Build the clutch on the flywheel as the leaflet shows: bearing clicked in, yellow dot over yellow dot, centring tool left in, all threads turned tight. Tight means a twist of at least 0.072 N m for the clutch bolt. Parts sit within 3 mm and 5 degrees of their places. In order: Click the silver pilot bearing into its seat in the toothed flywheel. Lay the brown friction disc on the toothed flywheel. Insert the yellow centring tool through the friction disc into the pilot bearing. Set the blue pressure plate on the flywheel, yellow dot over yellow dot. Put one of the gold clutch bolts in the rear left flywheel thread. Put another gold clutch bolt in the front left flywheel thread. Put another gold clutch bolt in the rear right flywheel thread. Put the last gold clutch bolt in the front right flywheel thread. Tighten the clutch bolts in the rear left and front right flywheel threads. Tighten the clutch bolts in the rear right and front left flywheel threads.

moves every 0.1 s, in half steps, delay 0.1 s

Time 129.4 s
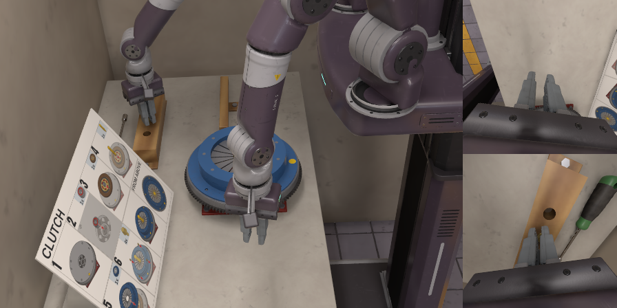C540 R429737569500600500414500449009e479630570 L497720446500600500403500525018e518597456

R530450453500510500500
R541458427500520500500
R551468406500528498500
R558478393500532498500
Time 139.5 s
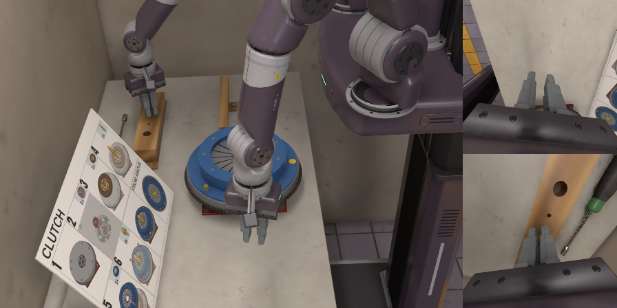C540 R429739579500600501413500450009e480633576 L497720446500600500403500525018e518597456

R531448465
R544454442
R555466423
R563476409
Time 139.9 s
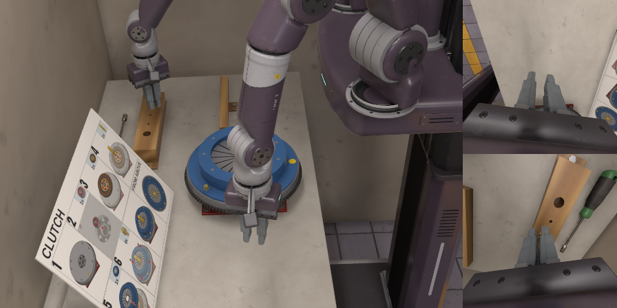C540 R435729572499600501413500450009e482619571 L498720446500600500403500525018e518597456

R566482400
R566486396
R566488396
R568488396
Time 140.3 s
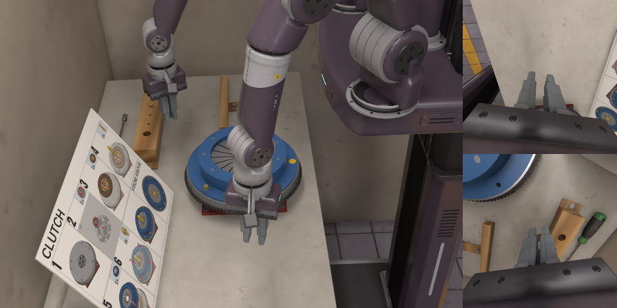C540 R448725550499600501413500450009e487610557 L498720446500600500403500525018e518597456

R568488396
R570488398498504498500
R573490400498510498500
R579494403498516500500
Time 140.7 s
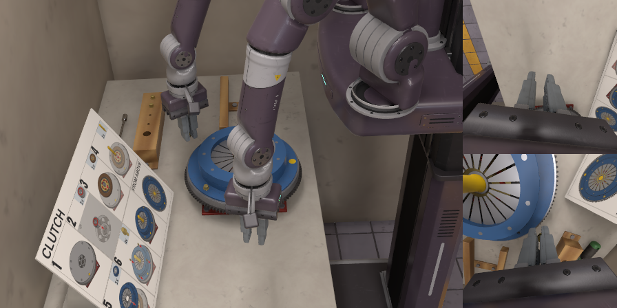C540 R461723527500600501413500451009e495605542 L498720446500600500403500525018e518597456

R585496409498522500500
R590496418498524500500
R597498429498524498500
R605496445498518498500
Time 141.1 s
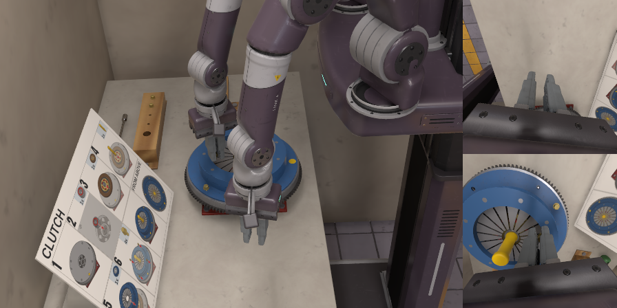C540 R479722507499600500407500464009e505603528 L498720445500600500403500525018e518597456

R612496462498512500500
R610498478
R603504489500502498500
R581518497
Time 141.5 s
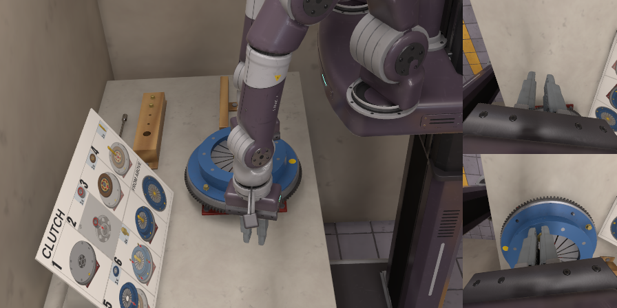C540 R501721497499600500404499474009e519599519 L498720445500600500403500525018e518597456

R552530501
R526538504
R506540505
R499532506
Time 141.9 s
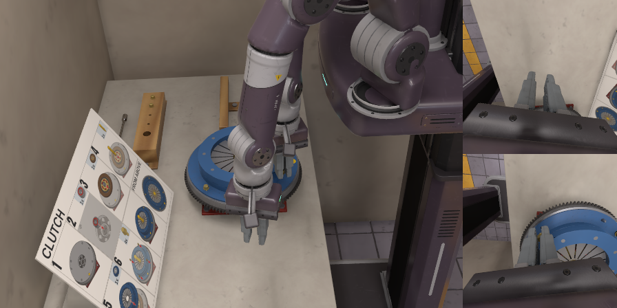C540 R513727497500600500403500474009e524603514 L498720445500600500403500525018e518597456

R499518506
R500506504
hold
hold
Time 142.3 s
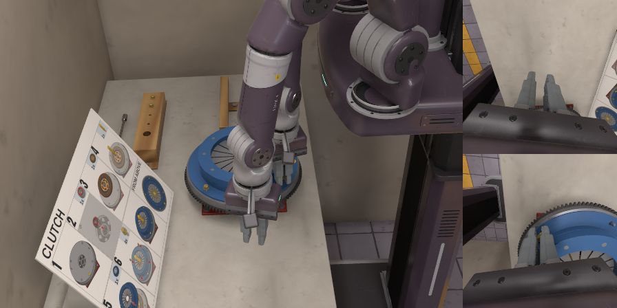C540 R513732497500600500403500474009e523607513 L498720446500600500403500525018e518597456

R502500502
hold
R500502502
R496506502
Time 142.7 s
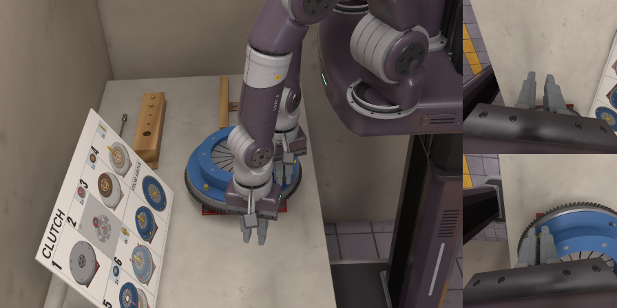C540 R513732497500600500403500474009e523607513 L498720445500600500403500525018e518597456

R496508504
R500508504
R502508502
R502508500
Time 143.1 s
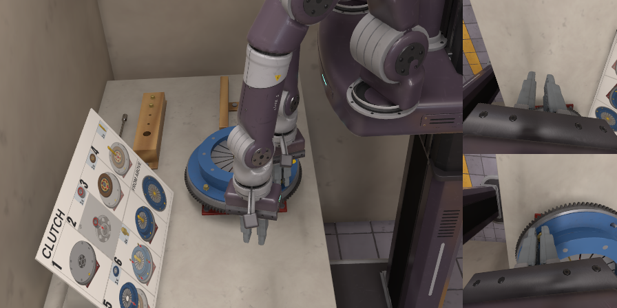C540 R512734498500600500403500474009e522609513 L498720446500600500403500525018e518597456

R502508502
R502506502
R502506502
R502506502
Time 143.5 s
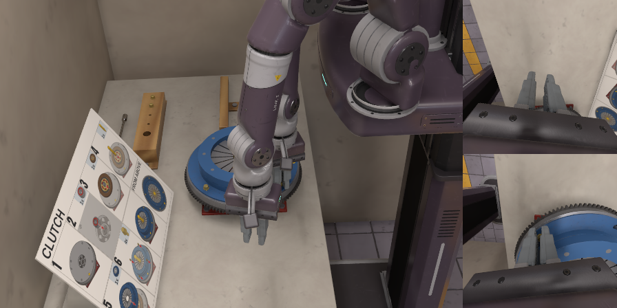C540 R512736498500600500403500474009e521611512 L498720445500600500403500525018e518597456

R502498502
hold
hold
hold
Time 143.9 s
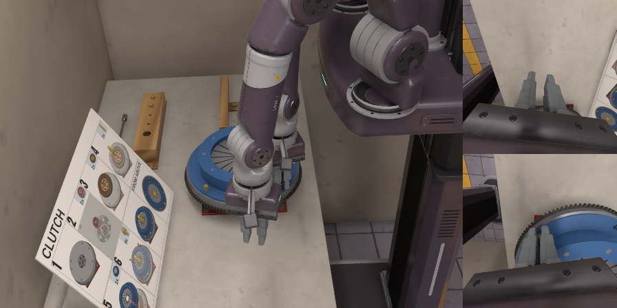C540 R512736498500600500403500474009e521611512 L497720445500600500403500525018e518597456

hold
hold
hold
hold
R502498502500500500510
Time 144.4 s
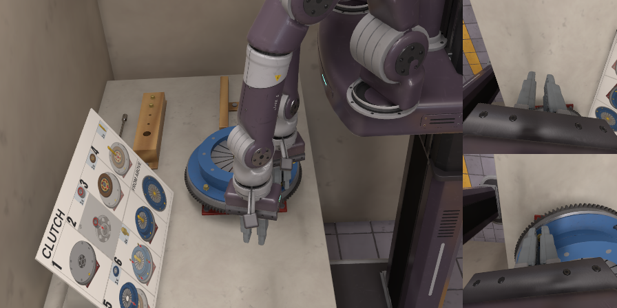C540 R512736498500600500403500474009e521611512 L498720445500600500403500525018e518597456

R502498502500500500508
R502494502
R504486500
R504476498
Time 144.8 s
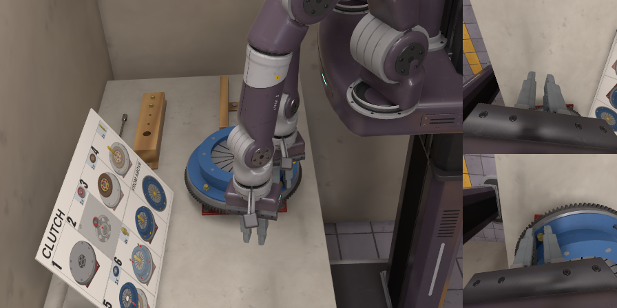C540 R512735498500600500403500474017e521611512 L498720446500600500403500525018e518597456

R502460496
R496448498
R476452502
R449460507
